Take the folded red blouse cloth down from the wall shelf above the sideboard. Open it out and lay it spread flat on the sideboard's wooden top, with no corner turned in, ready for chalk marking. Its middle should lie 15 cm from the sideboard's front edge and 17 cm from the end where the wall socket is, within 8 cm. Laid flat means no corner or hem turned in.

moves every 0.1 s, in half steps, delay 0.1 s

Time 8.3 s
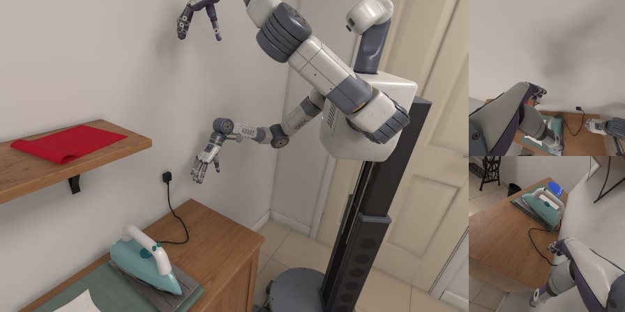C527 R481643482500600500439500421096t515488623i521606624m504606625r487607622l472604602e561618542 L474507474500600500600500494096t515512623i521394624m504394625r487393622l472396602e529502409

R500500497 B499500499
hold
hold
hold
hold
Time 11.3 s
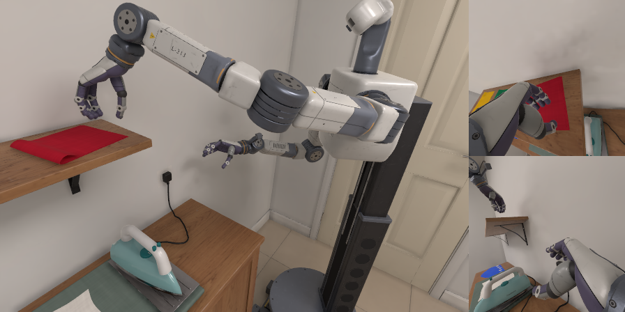C527 R488620478453535419419447524078t515502625i521597627m504593625r488594622l472595607e606633538 L427550399499600501600501495035t515476624i521427625m504424625r488424622l472422609e524532373

R505478493460506501500t500502500i500497498m500498500r500498500l500498501 Lt500505500i500497500
R509480491463506496500t500506501i500506500m500497500 Lm500498501
R516478487466504493500t500514500i500501501m500495500r500496500l500497501
R523474482472504490500t500504500i500497500m500499500 L501500498
R530478485479502485500t500512500i500488500m500498500
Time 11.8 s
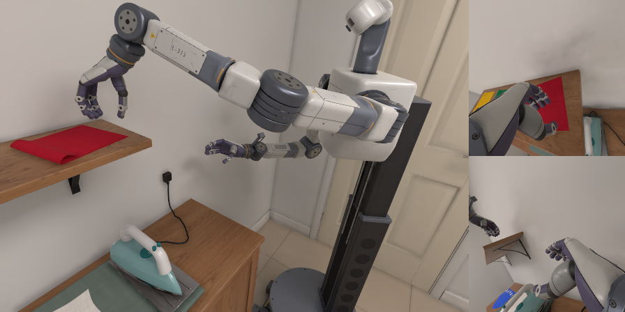C527 R490614476449508414420460544069t515508625i521596626m504589625r488591621l472592608e606632543 L427550400499600500600501495041t515481624i521425625m504425625r488424622l472422609e524532372

R530486489484502481500t500494500i500501499
R521494495490502486500i500499499m500499500e538498429
Ri500500499l500499501e504500522
Re488502565
Rl500500501e485500556
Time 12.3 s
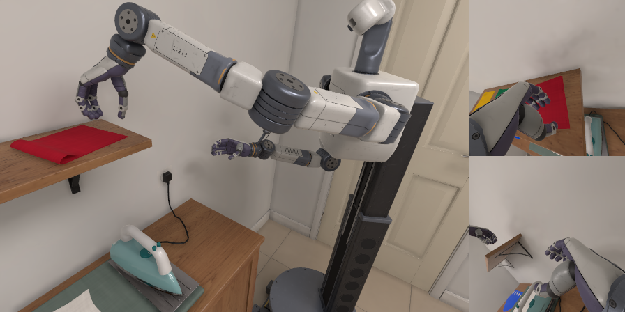C527 R495610473448503414417474549065t515508625i521590626m504587625r488588621l472590609e618634519 L427550399499600501600501495041t515481624i521425625m504425625r488424622l472422609e524532372

Re487498547
hold
Re491498530
hold
Re490498528
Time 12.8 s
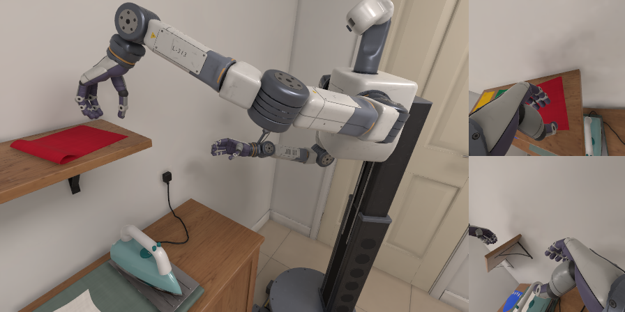C527 R495610474448503414417474549066t515506624i521587625m504587625r488588621l472589609e615634529 L427550399499600501600501495041t515481624i521425625m504425625r488424622l472422609e524532372

hold
Re491496523
hold
Re492496521
hold
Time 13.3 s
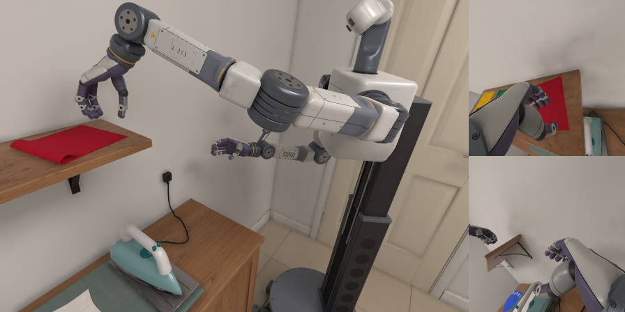C527 R495610474448503414417473549066t515506624i521587625m504587625r488588621l472589609e614633534 L427550400499600500600501495041t515481624i521425625m504425625r488424622l472422609e524532372

R502500501t500502500i500498500m500498500r500497500l500499500e493498520
R516492494492500490500t500505500i500497500m500499500e508498510
R534480487483500478500t500502500m500498500l500501500
R547472479476500471500t500507500i500495500m500498500r500497500l499500499
R551472477476500471500t500501500i500498500l499503499
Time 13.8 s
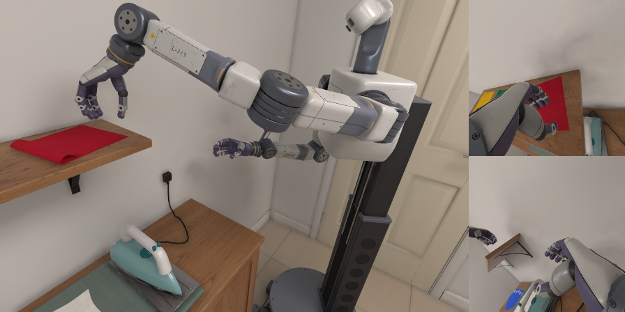C527 R498609473449502414416481550061t515509625i521585625m504586625r488586621l473585610e615633537 L427550400499600500600501495041t515481624i521425625m504425625r488424622l472422609e524532372

R536480484483500478500t500508500i500496500m500498500l500500499
R517492493t500499500i500501500m500498500l500501499
Ri500501500l499502499
hold
hold
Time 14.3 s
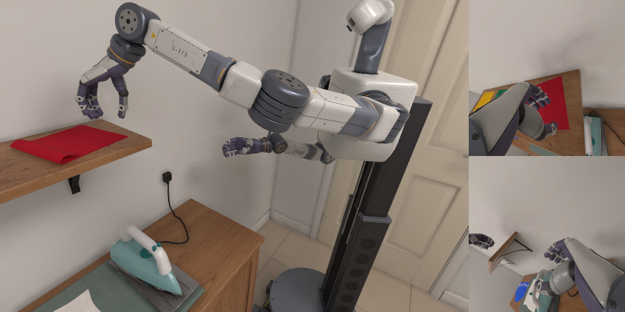C527 R505605470448500414414500552054t515514625i521582625m504583625r488584621l474582611e620633533 L427550400499600501600501495041t515481624i521425625m504425625r488424622l472422609e524532372

L493518495
L486538488499500502500
L479554485
R497500500 L479550485
L484534491
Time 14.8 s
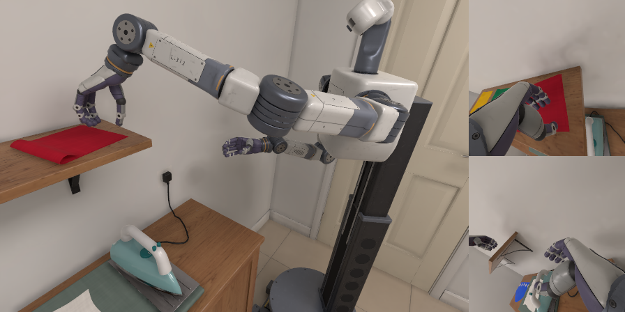C527 R505605470449500414414500551057t515511625i521583625m504583625r488584622l473582611e620633533 L425556398499600500600501495041t515481624i521425625m504425625r488424622l472422609e523535372

hold
hold
hold
hold
L500504500
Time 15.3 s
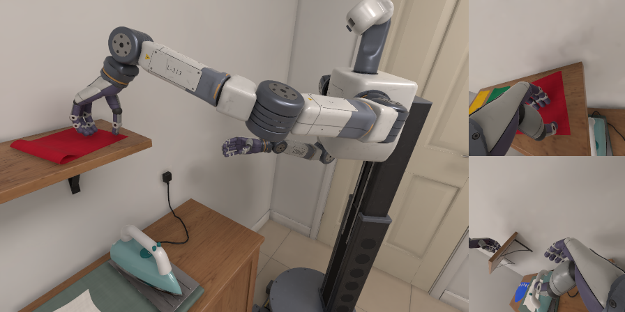C527 R505605470449500414414500551057t515511625i521583625m504583625r488584622l473582611e620633533 L423560397499600500600501495041t515481624i521425625m504425625r488424622l472422609e523537373

L500508500
L500512500
L501512498
L501512498
L500512500
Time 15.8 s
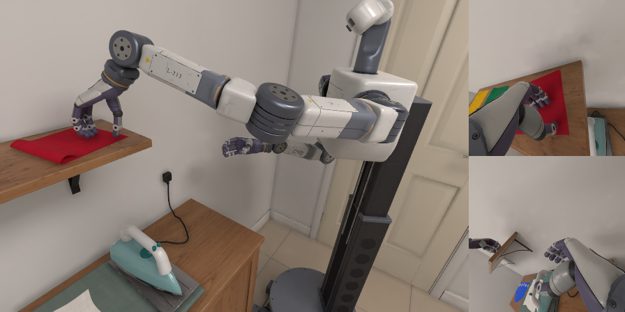C527 R505605470449500414414500551057t515511625i521583625m504583625r488584622l473582611e620633533 L423562397499600500600501495041t515481624i521425625m504425625r488424622l472422609e523538372

L500514500
L500500500
L498500499t500501501
hold
hold
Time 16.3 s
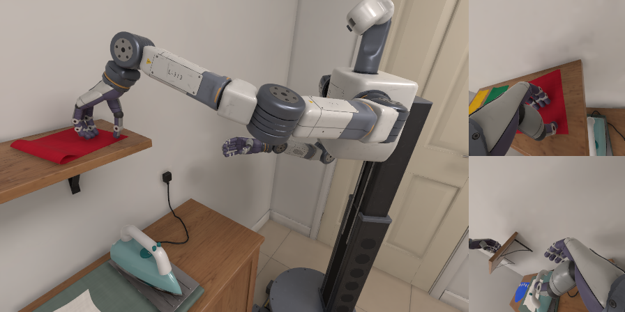C527 R505605470449500414414500551057t515511625i521583625m504583625r488584621l473582611e620633533 L423562397499600500600501495041t515481624i521425625m504424625r488424622l472422609e523538372

hold
hold
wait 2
Lt500497499i500502500m500503499r500502500l500502500
Lt500495500i500504500m500505500r500505500l500504500
Li500504500l500504500
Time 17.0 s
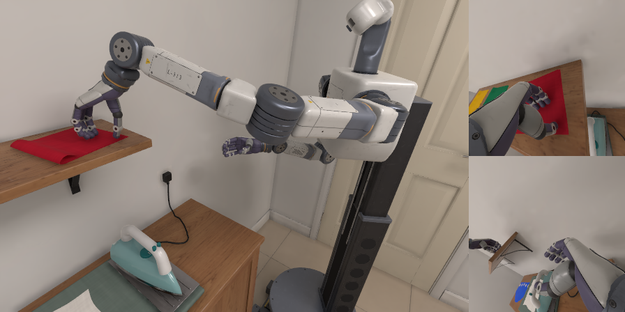C527 R505605470449500414414500551057t515511625i521583625m504583625r488584622l473582611e620633533 L423562397499600500600501495041t515481625i521425625m504425625r488424622l472422609e523538372

Lt500497500i500501500m499500500r500505500l500506500
Lt500492498i500503499m500501499r500505500l500506500
Lt501489497i500505499m500503499r500505500l500505500
hold
Lt500504501i500498501m500500501r500499500l500498500
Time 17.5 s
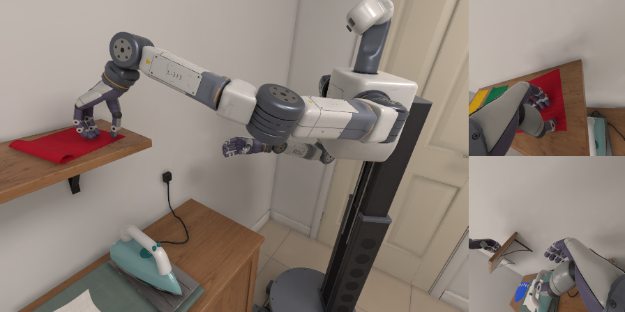C527 R505605470449500414414500551057t515511625i521583625m504583625r488584622l473582611e620633533 L423562397499600500600501495030t515474624i521430625m504429625r488431622l472430609e523538372

L500500500t499508502i500497501m500499501r500496500l500496500
hold
hold
hold
hold
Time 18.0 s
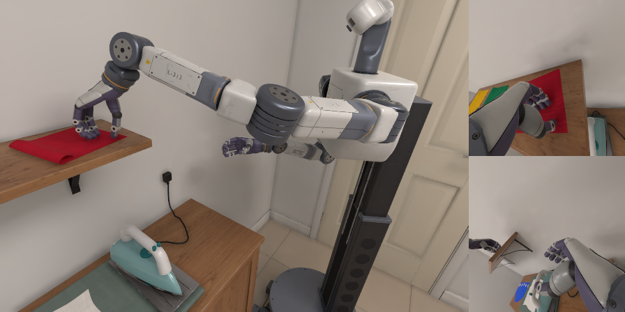C527 R505605470449500414414500551057t515511625i521583625m504583625r488584622l473582611e620633533 L423562397499600500600501495030t515475624i521430625m504430625r488430622l472428609e523538372

hold
Lt500502500
Lt500508500i500495500m500494500r500495500l500495500
Lt500509500m500493500
L500502500500500497500t500508501i500495500m500492500
Lt500506500i500497500
Lt500497500i500503500m500503500r500505500l500504500
Lt500494500
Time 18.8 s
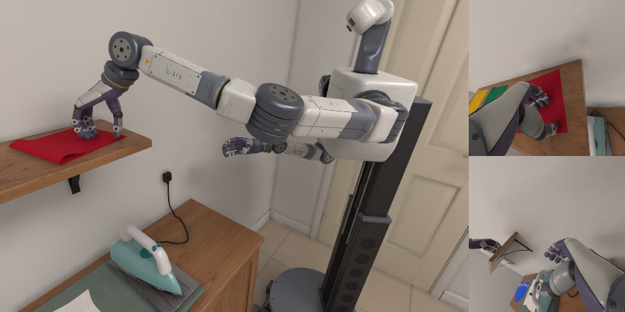C527 R505605470449500414414500551057t515511625i521583625m504583625r488584622l473582611e620633533 L423562397500600500600500495042t515482624i521426625m504424625r488425622l472423609e523538372

Lt500494500i500504500
Lt500499500i500500501m500501500r500502500l500503500
Lt500496499i500502500m500501500r500503500l500504500
Lt501492498i500505499m500502499r500503500
Lt501490499i500506499m500503500r500503500l501503500
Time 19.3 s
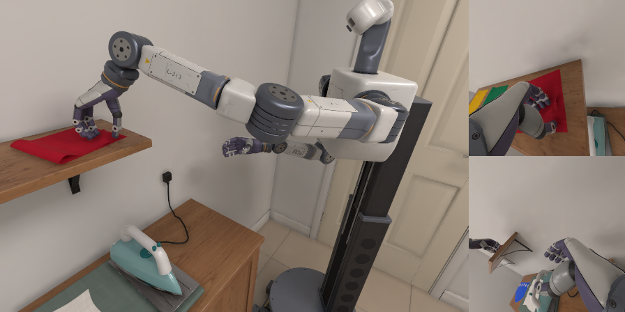C527 R505605470449500414414500551057t515511625i521583625m504583625r488584622l473582611e620633533 L423562397500600500600500495035t515478624i521428626m504427625r488430622l472428609e523538372

Lt501493499
Lt500495500i500503500m500503500r500502500l500502500
Lt499507502i500497501m500500501r500496500l500496500
L500500500i500495501l500496500
Lt499507501
